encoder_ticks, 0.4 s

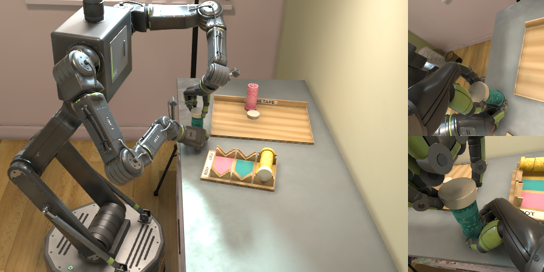R joints 43 30 -90 113 -3 -46 118, 363 87 14, -6 71 -70, 100 8 0, 29, tips 14 15 124, 14 75 125, 6 45 62, -10 43 56, -22 42 51. L joints 96 15 -110 94 118 -101 -144, 360 91 128, -1 -1 -100, 78 -63 0, 43, tips 15 -17 125, 24 -74 125, 6 -76 125, -10 -43 56, -22 -42 51. Torso joints 411. Base. Camera 646 -1458 1081, -14 82 -56, 98 20 5
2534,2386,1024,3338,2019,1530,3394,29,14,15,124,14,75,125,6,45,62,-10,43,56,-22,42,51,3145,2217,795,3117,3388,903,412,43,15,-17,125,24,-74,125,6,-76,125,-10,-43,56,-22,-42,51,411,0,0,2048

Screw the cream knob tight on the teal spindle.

2533,2386,1023,3335,2019,1531,3393,14,15,46,117,19,45,117,6,45,62,-11,43,56,-21,41,52,3150,2208,787,3126,3373,902,393,53,15,-10,125,24,-80,125,6,-82,125,-10,-43,57,-22,-42,51,411,0,0,2048
